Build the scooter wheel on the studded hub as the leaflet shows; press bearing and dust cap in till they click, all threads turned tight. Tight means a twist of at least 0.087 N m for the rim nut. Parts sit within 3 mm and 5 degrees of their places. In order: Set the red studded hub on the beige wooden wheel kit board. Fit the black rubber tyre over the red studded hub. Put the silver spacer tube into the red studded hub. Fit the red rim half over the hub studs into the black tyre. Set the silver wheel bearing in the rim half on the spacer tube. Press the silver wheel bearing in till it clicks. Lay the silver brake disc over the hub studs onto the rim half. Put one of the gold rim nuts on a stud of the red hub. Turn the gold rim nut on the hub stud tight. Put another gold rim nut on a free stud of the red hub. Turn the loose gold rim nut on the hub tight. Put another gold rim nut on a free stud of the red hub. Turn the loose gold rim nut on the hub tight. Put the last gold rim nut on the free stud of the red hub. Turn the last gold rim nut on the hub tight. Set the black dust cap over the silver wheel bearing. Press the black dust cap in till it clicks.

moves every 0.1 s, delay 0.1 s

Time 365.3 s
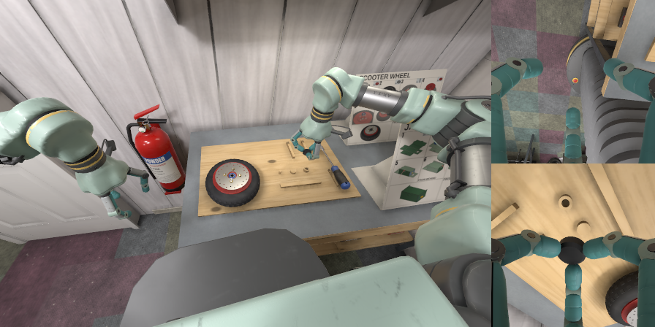C549 R554610360500600501416500446024t500478633i517510633m484509632e612552317 L422603309500600501570500571070t500543647i537479647m463479647e366543266 E487549

R423496492500512500500
R422498488500512501500
R423498484500512501500
R424499480500512501500
R425499477500512501500
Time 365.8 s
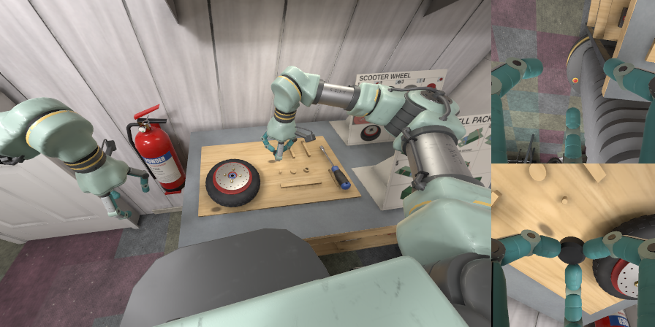C549 R526609356500600501408500460024t500478633i517510633m484509632e594553329 L422603309500600500570500571070t500543647i537479647m463479647e366543266 E487549

R426499474500512501500
R427499471500512500500m503497498
R429501470500512500500
R435502471500511500500
R453502478500508501500t500503499i497498499
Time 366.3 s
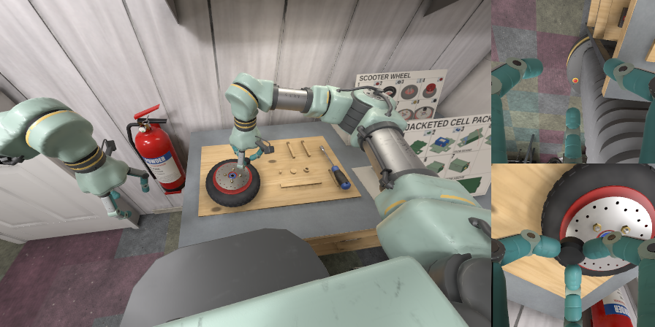C549 R498610347500600500403500474024t500478633i517510633m484509632e570556337 L422603309500600500570500571070t500543647i537479647m463479647e366543266 E487549

R473501486500505501500m503498498
hold
hold
hold
hold
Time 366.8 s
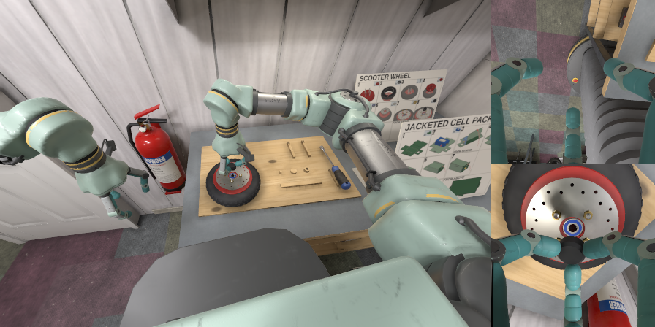C549 R489610343500600500402500480024t500478633i516510633m484509632e559558339 L422603309500600501570500571070t500543647i537479647m463479647e366543266 E487549

hold
hold
R502499500
R503499500
hold
hold
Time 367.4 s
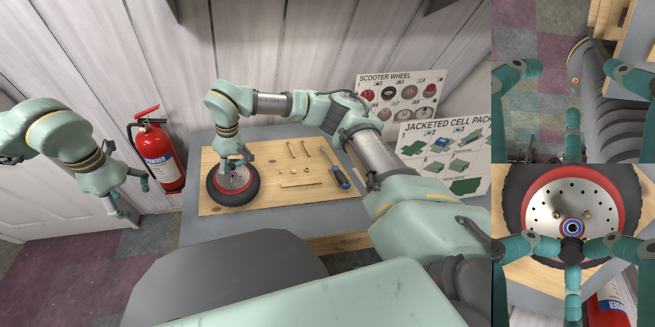C549 R489610343500600500402500480024t500478633i516510633m484509632e559558339 L422603309500600501570500571070t500543647i537479647m463479647e366543266 E487549

hold
hold
R501502497506500497500
R500505495512500494500
R500512494515500492500
R500516495514500493500
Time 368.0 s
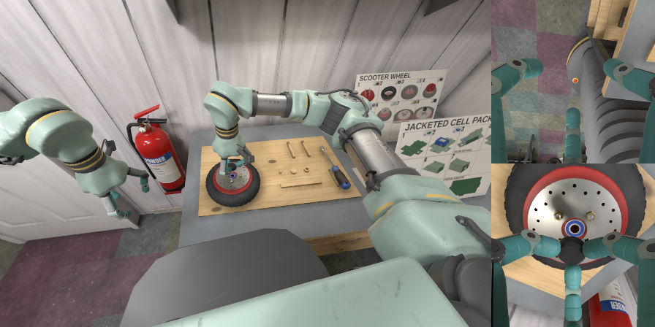C549 R489612343503600506402504480024t500478633i516510633m484509632e557557339 L422603309500600500570500571070t500543647i537479647m463479647e366543266 E487549

R500518496
R501518497
R501516498
R502513499
R501509499
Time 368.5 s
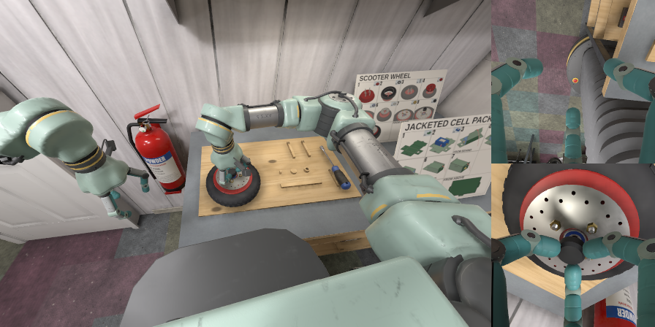C549 R489618342508598516402511481024t500478633i516510633m484509632e554559339 L422603309500600501570500571070t500543647i537479647m463479647e366543266 E487549

hold
hold
hold
hold
hold
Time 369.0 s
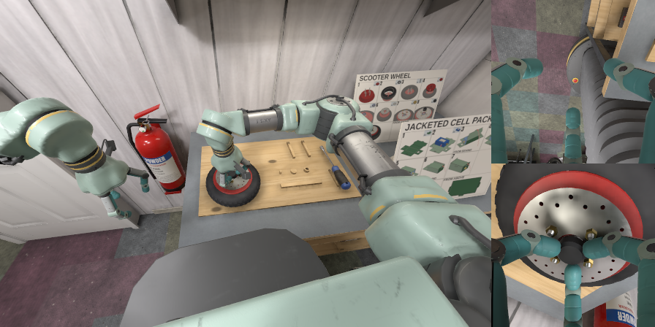C549 R489620342508598516402511481024t500478633i516510633m484509632e554561339 L422603309500600501570500571070t500543647i537479647m463479647e366543266 E487549

Rt500502499i499499499m501499499
Rt500499500i499500500m501500500
Rt500498500i501501500m499501500
Rt500497500i503502500m497502500
Rt500496500i504502500m496502500
Ri505503500m495503500
Rt500499500i504502500
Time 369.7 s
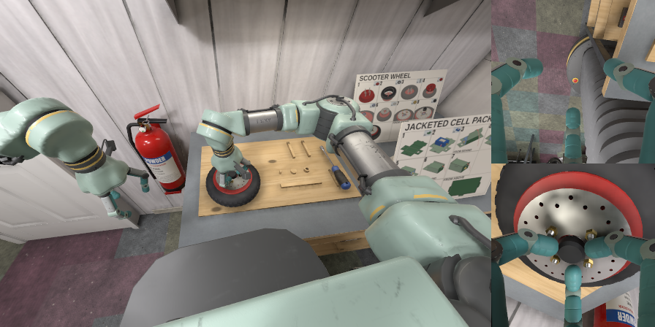C549 R489620342508598516402511481029t500475633i518511633m482511632e554561339 L422603309500600501570500571070t500543647i537479647m463479647e366543266 E487549

Ri504501500
Ri502500500
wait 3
R502497499498500501500
R502495500494500503500
R502493501489500505500i501499499
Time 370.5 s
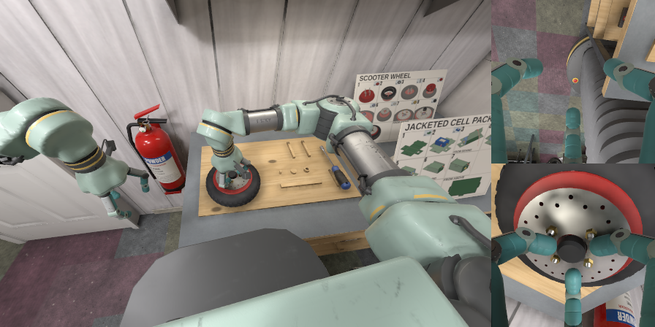C549 R489620342508598516402511481036t500474633i522514633m478513633e554561339 L422603309500600501570500571070t500543647i537479647m463479647e366543266 E487549

R502492501486500507500
R502492501487500507500
R502494500491500505500i499500500
hold
R501498499
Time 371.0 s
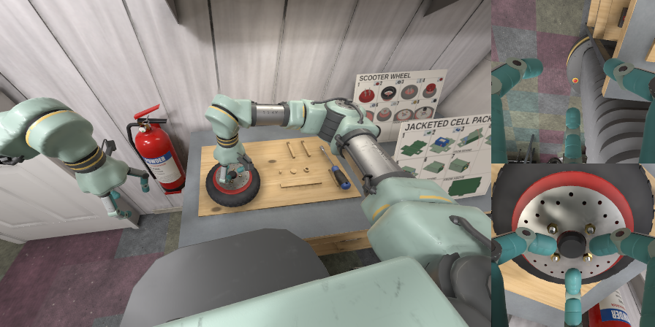C549 R489618342501600501402501480036t500474633i523513632m478513633e559563338 L422603309500600500570500571070t500543647i537479647m463479647e366543266 E487549

hold
hold
R502499500t500505499i497498500m504498500
Rt500513499i490494500m510494500
R503499500m510494500
Rt500501500i498499500m502499499
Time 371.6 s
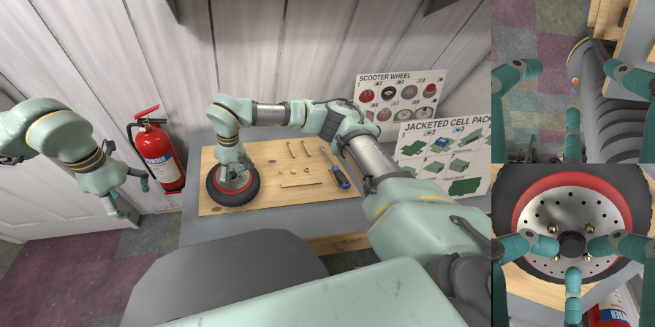C549 R489618342500600500402500480027t500479633i519511632m481511633e559563338 L422603309500600501570500571070t500543647i537479647m463479647e366543266 E487549

Rt500504497i492496495m509495494
Rt500500501i497499500m503498500
Rt500503501i497498501
Rt500501500i499499500m501500500
Rt500511493i487492490m513493490
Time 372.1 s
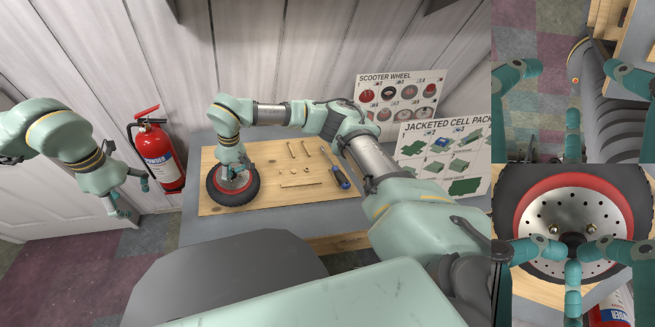C549 R489618342500600500402500480010t500486633i511506632m490506632e559563338 L422603309500600501570500571070t500543647i537479647m463479647e366543266 E487549

Rt500502500i500500501m499500501
R501501499t500503499i496498498m504497498
R501504499t500497503i504504504m495503504
R501507499
R501508499
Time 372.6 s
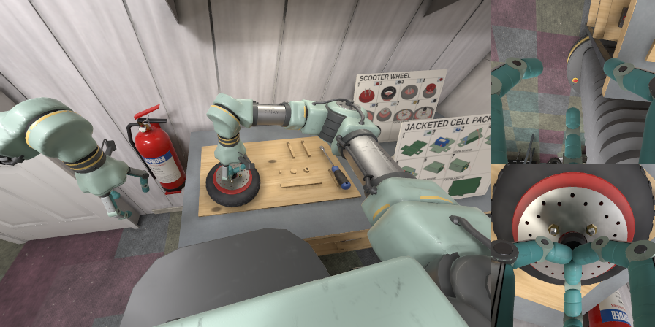C549 R489619342500600500402500480004t500489631i508505631m492504631e559563338 L422603309500600501570500571070t500543647i537479647m463479647e366543266 E487549

R501508499i502501501
R501509499t500499501
R501511499
R501514499499500500500
R501516499i501501502
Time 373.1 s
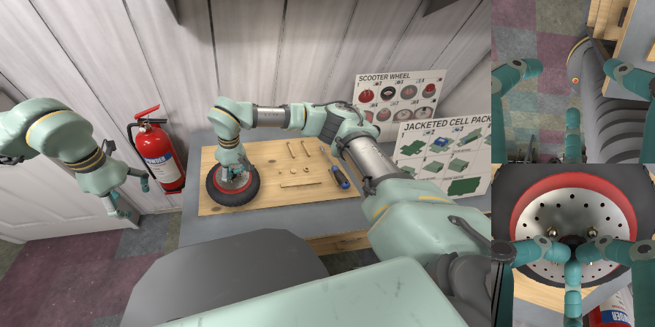C549 R489620343500600501402500480007t500488631i510506631m490506631e559565339 L422603309500600501570500571070t500543647i537479647m463479647e366543267 E487549

R502518499t500498502
R502518499t500502500i497498499m503498499
Rt500505498i493496496m508496496
Rt500509496i488493492m512493492
Rt500508497i488494493m513493492
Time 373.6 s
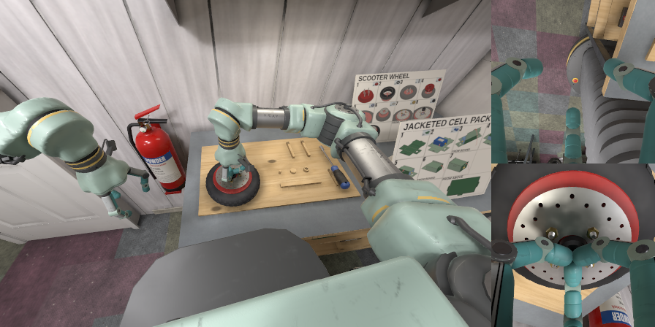C549 R489621344499600501402499480001t500491627i507503627m493504627e559566339 L422603310500600501570500571070t500543647i537479647m463479647e366544268 E487549

Ri491495495m511494494
Rt500507498
R502512498t500506499m510494495
R502503498t500502501i496498499m506496498
R502493498t500495504i504503503m497501503
R502482498t500491505i510506505m491505505
R502471498t500489505i510507505m490506505
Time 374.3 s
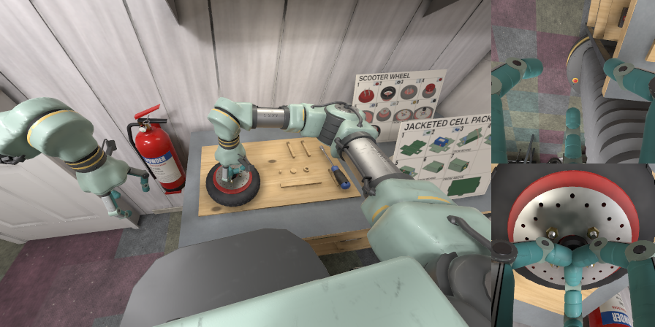C549 R489620343500600500402500480006t500488630i509505629m491505630e559565338 L422603309500600500570500571070t500543647i537479647m463479647e366543266 E487549

R502462498
R502462497t500497501
R502471497
hold
Rt500501500i501500500
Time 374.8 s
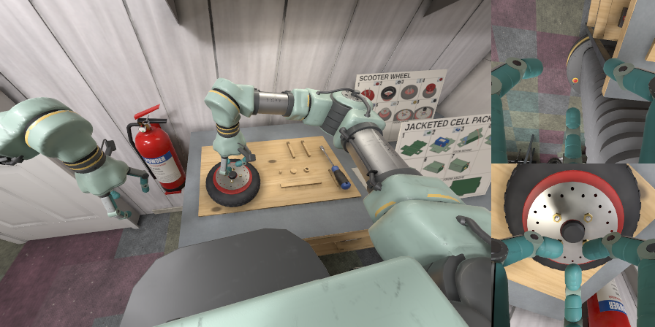C549 R489609342500600500402500480022t500480633i516510632m483510633e559557339 L422603309500600501570500571070t500543647i537479647m463479647e366543266 E487549

hold
hold
hold
R504484494t500496500i504502500m497502500
R507469490t500487501i511506500m490506500
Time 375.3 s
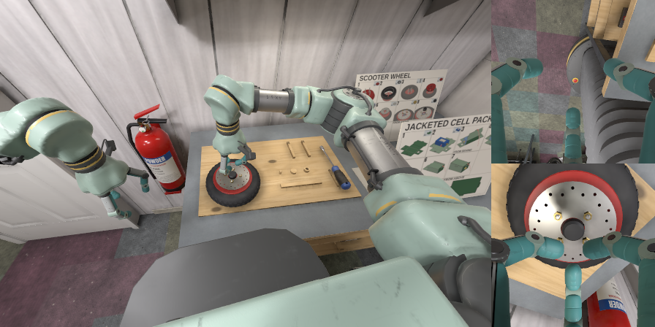C549 R490608342500600500402500480024t500480633i517510632m483510633e559556339 L422603309500600500570500571070t500543647i537479647m463479647e366543266 E487549

R510456486t500485505i517510510m483510509
R512451483t500479513i519511513m480511513
R513450482t500473512i524514512m478513511
R512452483t500473507i524514505m476514505
R510464487t500473502i525514502m475514502
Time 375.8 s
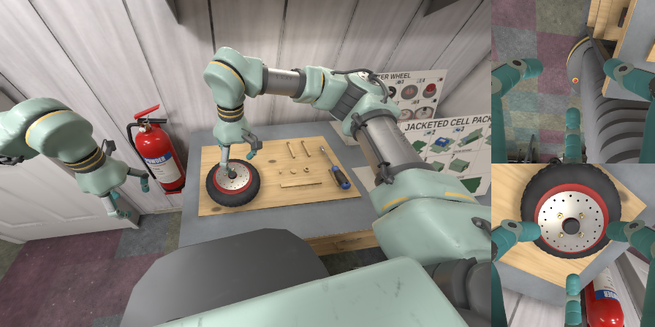C549 R493593337500600500402500480083t500450646i543525646m458525646e562548339 L422603309500600501570500571070t500543647i537479647m463479647e366543266 E487549

R506478492t500472500i524514500m475514500
Rt500482500
Rt500490499
Rt500497499
hold
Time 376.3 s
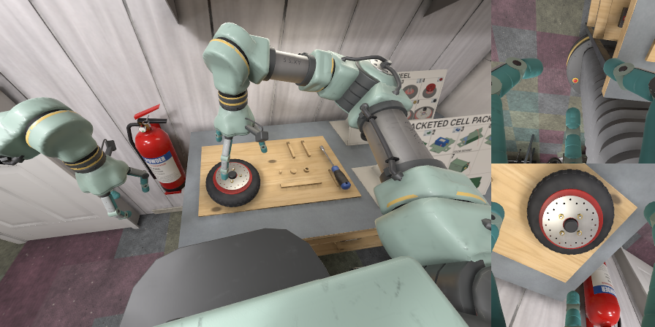C549 R494586335500600500402500480142t500419647i571541647m429541646e563542338 L422603309500600500570500571070t500543647i537479647m463479647e366543266 E487549

hold
hold
hold
hold
hold
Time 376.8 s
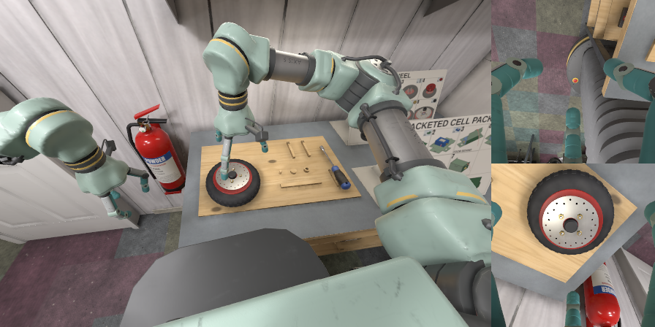C549 R494586335500600500402500480142t500418646i571541647m429541646e563542338 L422603309500600501570500571070t500543647i537479647m463479647e366543266 E487549

hold
hold
hold
hold
hold
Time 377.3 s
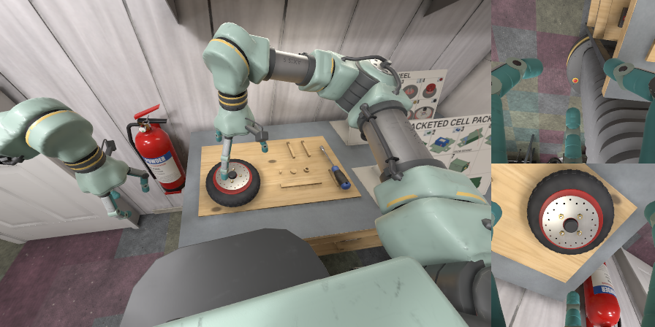C549 R494586335500600500402500480142t500418646i571541647m429541646e563542338 L422603309500600501570500571070t500543647i537479647m463479647e366543266 E487549

done
